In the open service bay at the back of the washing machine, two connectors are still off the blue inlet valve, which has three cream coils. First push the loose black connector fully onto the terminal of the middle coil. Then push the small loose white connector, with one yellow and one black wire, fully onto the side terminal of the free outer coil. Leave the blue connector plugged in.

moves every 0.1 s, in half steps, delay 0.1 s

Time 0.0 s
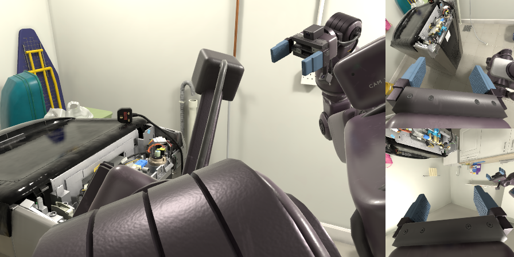C522 R555531433416538461547514413094e619591483 L493546306489550586590541487094e534551192

hold
R498506501 L497510502499500498500
R494522505499500498500e504516502 L485532506498500494500e487514507
R499514498501496512500e563504499 L472564513495500489500e474530511
R486526498502494513500e611492489 L458594518493500483500e461542518
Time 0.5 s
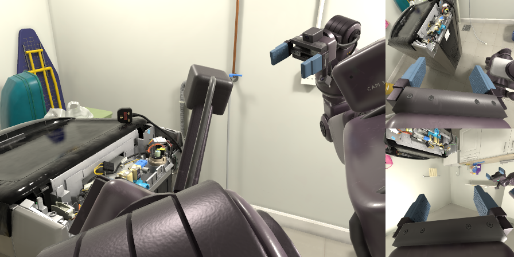C522 R555535434416536460547515413094e625593483 L490553307492552585592537486094e531554194

R457594519494502482500e613490475 L458610520490500480500e457540519
R444632528489504464500e559516482 L462614515492500479500e457538519
R448620527488502469500e512534496 L464602516492500481500e460538516
R460590519492500481500e489540505 L470590514493500483500e464536516
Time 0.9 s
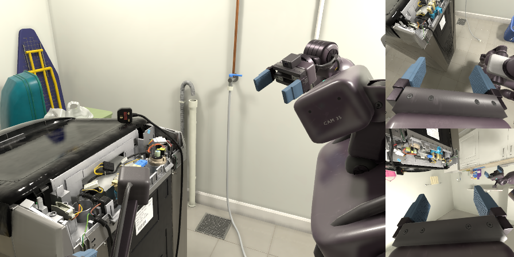C522 R545556438422547458548502413094e638596480 L482576311500558581596522484094e522562197

R472576513494500485500e487538507 L480578507492500486500e469536515
R471580514494500485500e487540507 L480584507492500486500e471538514
R469582515494500485500e486542508 L480584510494500485500e471540514
R475574510492500486500e486542508 L484576509495500486500e472542513
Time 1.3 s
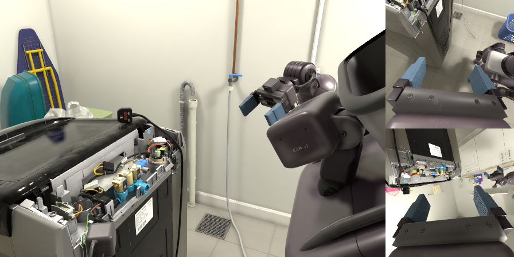C522 R538573441428553456548493413094e636604482 L477593313507562578598511483094e516570200

R485552506496500491500e484536509 L491556504496500491500e481542508
R492528503e489520505 L496528501e491526504
R498508501499500498500 L500508500499500498500
L502500499
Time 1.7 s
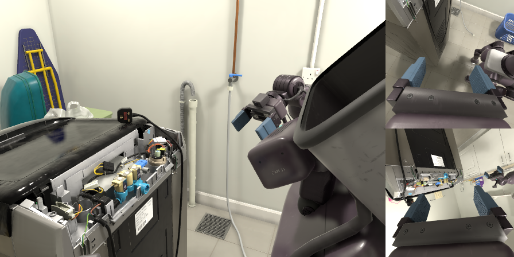C522 R536580442430555455548489413094e633609483 L476601313509563577598506483094e513575201

hold
hold
hold
R500500500
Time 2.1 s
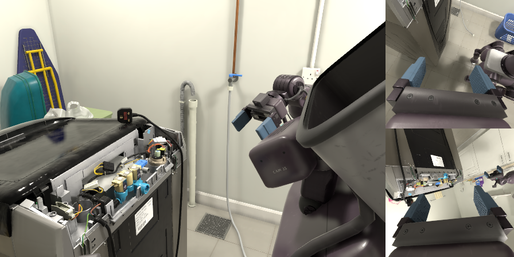C522 R536580442430555454548488413094e634609483 L476601313509563577598506483094e513575201

R497500500
R496498498498498501500
R497496495494498502500
R494494492492496503500
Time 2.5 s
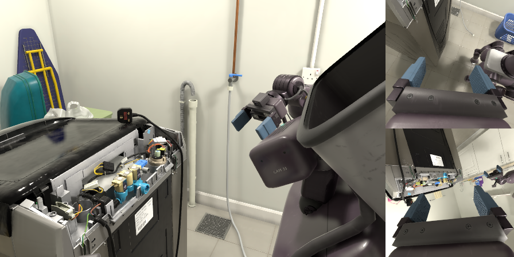C522 R536579441430554453548488413094e633609483 L476601313509563577598506483094e513575201

R491492491491494504500e486508505
R490490490489492505500e480512507
R489486488486492505500e481510508
R488484487486492505500e480508510
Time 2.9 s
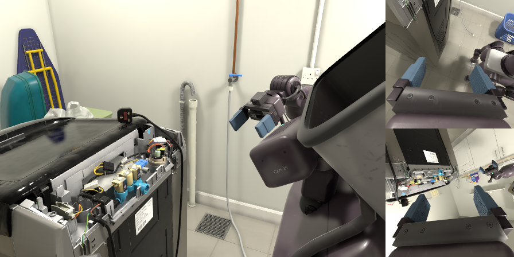C522 R534577439431548445553482417094e630611484 L476601313510563577598506483094e513575201

R487480485485490506500
R486480483480488507500
R484478484477488506500e475510510
R483474483477488506500e469512512
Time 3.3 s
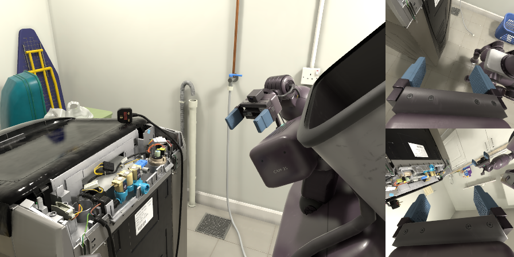C522 R531573436434537434561474425094e625612486 L476601313509563577598506483094e513575201

R483470483476488507500e467510512
R483466483474488509500e468508511
R480464485473486507500e463508514
R478460486472486505500e459504515
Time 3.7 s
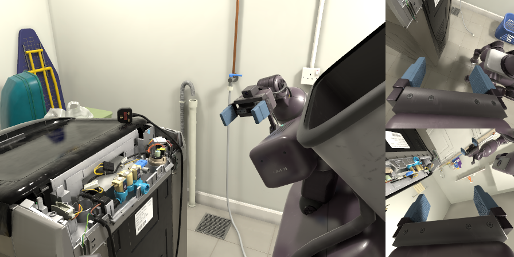C522 R528567433438523425568466434094e620613488 L476601313509563577598506483094e513575201

R477458489470488507500e459504512
R477456489467488506500e461502511
R474456491466488505500e459502512
R471454494467488502500e453500514
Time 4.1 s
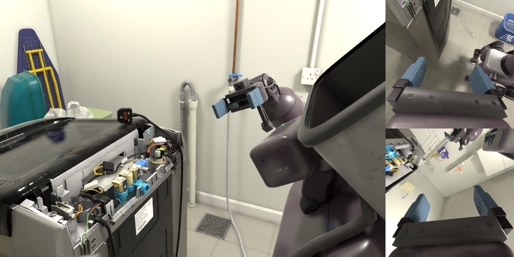C522 R523558430446503416575456450094e611613491 L476601313509563577598506483094e513575201

R470450497467490502500
R467450499466490500500
R464450501466492497500
R459450505465494496500 L500500500
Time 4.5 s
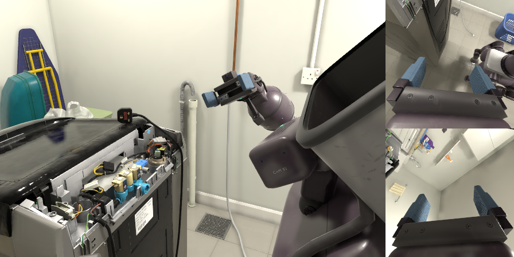C522 R515546429453480414578445470094e599612494 L476601313509563577598506483094e513575201

R456450507464496494500
R453454509465496493500e454482508
R448456513466498490500e456476507
R443456514466500487500e460478509
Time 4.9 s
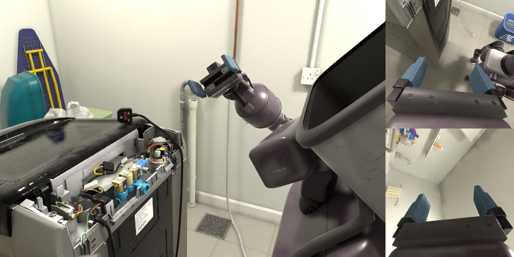C522 R507537431455464419576437485094e592609496 L476601313509563577598506483094e513575201

R440460516467502485500e457474506
R437464518468504483500e460472506
R435466519470506482500e462468505
R432472522470506479500e464466504
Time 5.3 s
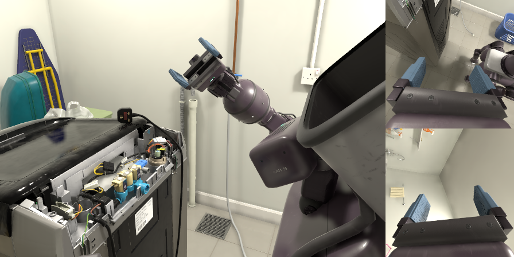C522 R495529434449451429569427501094e583604497 L476601313510563577598506483094e513575201

R429476524471508477500
R428480527470510472500
R429484529465508468500
R431488527457504464500
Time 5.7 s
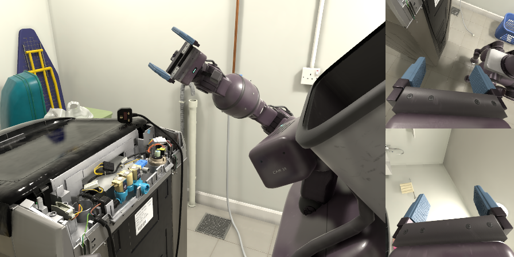C522 R478523440434447446553417517094e573596498 L476601313509563577598506483094e513575201

R431492520442498458500
R433498509428488451500
R441504493418478448500
R449508477417474449500e427522484
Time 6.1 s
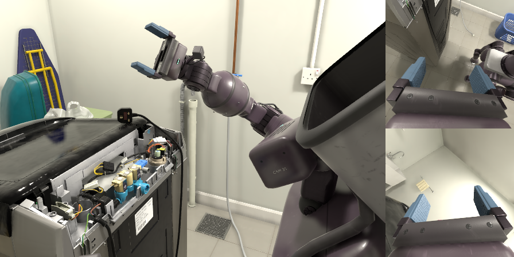C522 R465522443421450465522423560094e561596497 L476601313510563577598506483094e513575201

R456512463421472451500e423520479
R458516452425472450500e423514474
R453528438428472444500e421504473
R450538427437474439500e426484472
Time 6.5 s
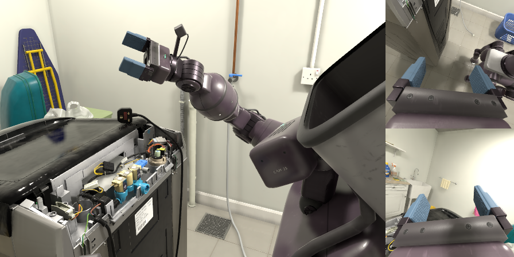C522 R456525435412462472488459591094e549599493 L476601313509563577598506483094e513575201

R453546421454480439500e435468475
R457552427471488442500e449454480
R464554437485494444500e461446484
R473556448493496446500e470444485
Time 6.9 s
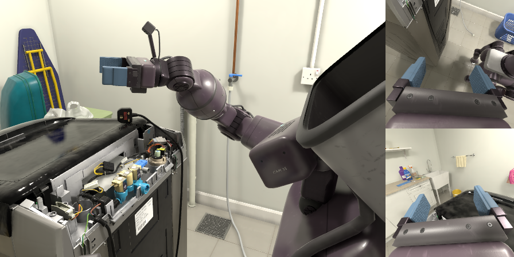C522 R445536418405496468468501595094e533591487 L476601313510563577598506483094e513575201

R481556457498498450500e479440488
R485558466501502450500e486438491
R491556474503504453500e486442488
R499552478505506455500e488446487
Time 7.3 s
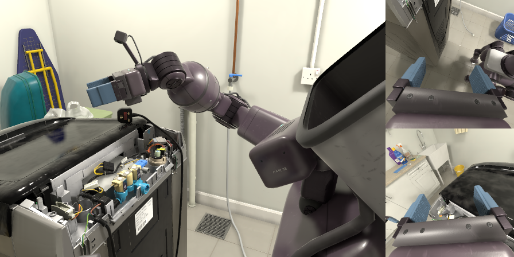C522 R442548411410529469471513595094e530579484 L476601313510563577598506483094e513575201

R504550485506508457500e491446487
R509544491507510458500e493446487
R513540498507510458500e496448488
R516536501506510461500e500452490
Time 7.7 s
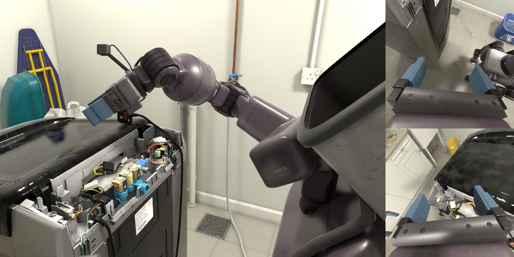C522 R443557408421556476482517597094e528568482 L476601313510563577598506483094e513575201

R518532504507512465500e499456488
R520528508508512467500e502456489
R521524512508512467500e501458487
R522518514506514471500e505460489
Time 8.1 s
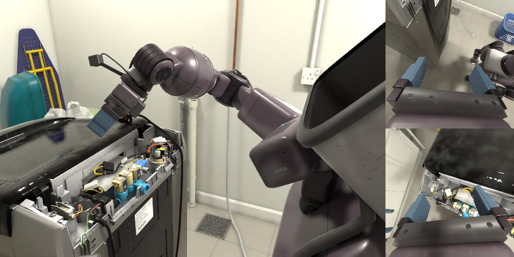C522 R447564410435575485495515599094e529559480 L476601313510563577598506483094e513575201

R522516514506514474500e506464491
R522512514507512475500e506466491
R522510514508510477500e506468491
R522508514508510480500e505476494
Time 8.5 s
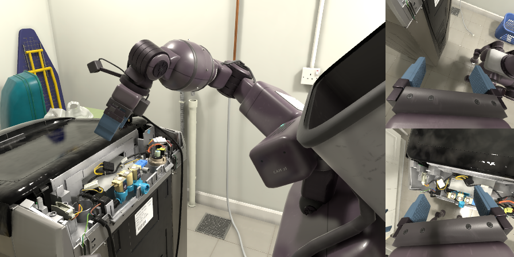C522 R451566412447585493505511599094e529553478 L476601313510563577598506483094e513575201

R521506512504510482500e505476494
R518504512503510483500e504480495
R515502511504510485500e504482495
R515500511503508488500e505482494
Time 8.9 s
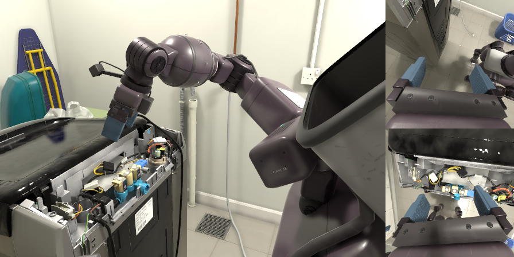C522 R456567415459591500514506599094e531548477 L476601313510563577598506483094e513575201

R513500508503506490500e506484495 Le500502500
R510502507504504492500e504486495
R505504506503504493500
R505496504
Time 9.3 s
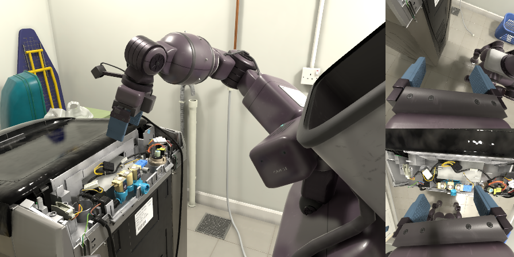C522 R457568417465594503518503598094e532545476 L476601313510563577598506483094e513575201

R507496503500502497500
R501502502
hold
hold
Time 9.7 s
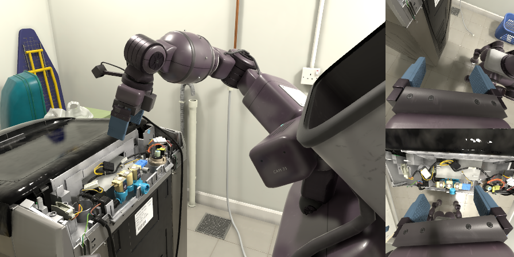C522 R458568417466594504519503598094e532545476 L476601313510563577598506483094e513575201

R502498499
hold
R500500500500500500460
R498510501500500497460
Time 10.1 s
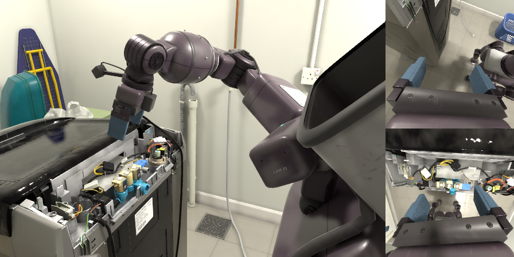C522 R458568417466594504519503598094e532545476 L476601313510563577598506483094e513575201

R496528501501500494460e485524503
R490550500499500488460e472548503
R487568502498500484471e466560505
R487570502498500484500
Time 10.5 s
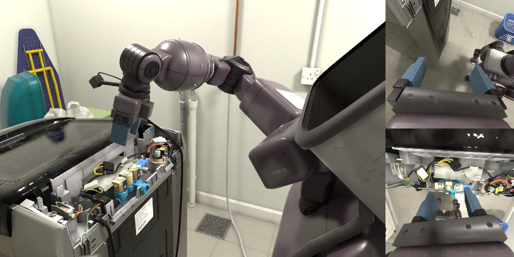C522 R457575417472596504519502598051e529550476 L476601313510563577598506483094e513575201

R491566501499500486500
R493554500501500487500
R493540500500500490500
R496520501
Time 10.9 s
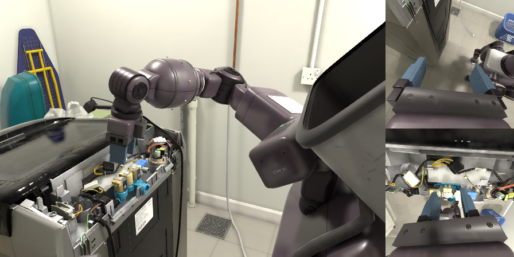C522 R454588417482598503519500598044e523558476 L476601313510563577598506483094e513575201

hold
hold
hold
hold
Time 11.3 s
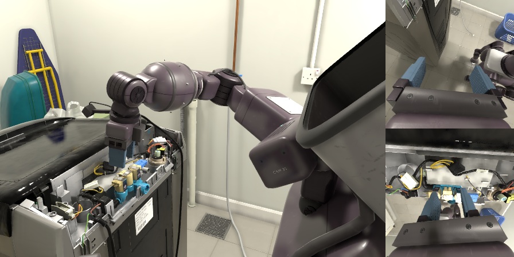C522 R454589418483598503519500598044e523559476 L476601313510563577598506483094e513575201

R500500500499502498500
R494504505498508494500
R485510510496516488500
R480512517494524482500
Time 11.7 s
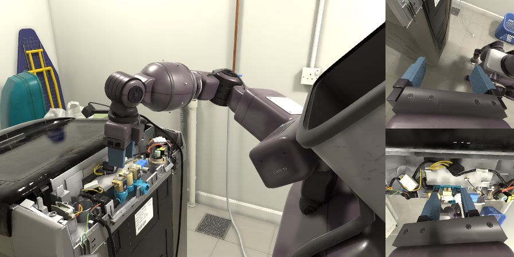C522 R454590418486599503523500597044e522559475 L476601313510563577598506483094e513575201

R477514519492526479500
R477514519492526479500
R477516516493526480500
R484520512496520484500
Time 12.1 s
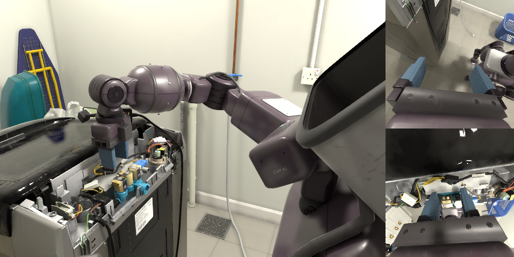C522 R448593422502600498543501590044e517562472 L476601313510563577598506483094e513575201

R490524507497514490500e490506493
R495524506
R498520501499502498500
R500514500
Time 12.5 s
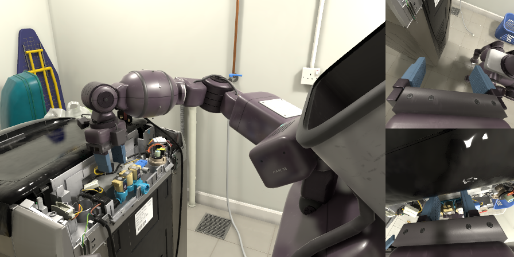C522 R447597424507600496548500588044e516563471 L476601313509563577598506483094e513575201

hold
hold
R500504500500500500460
R500504500500500500460
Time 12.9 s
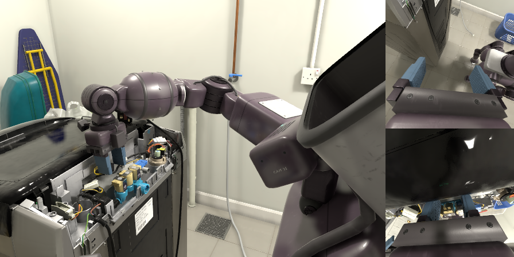C522 R447598423507600495548501588044e516564471 L476601313510563577598506483094e513575201

R501502502500500500460
hold
R500502500502500499460
R500502500
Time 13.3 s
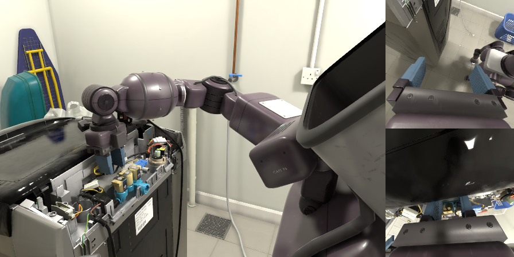C522 R447598424507600495548500588036e516564471 L476601313510563577598506483094e513575201

hold
hold
hold
hold
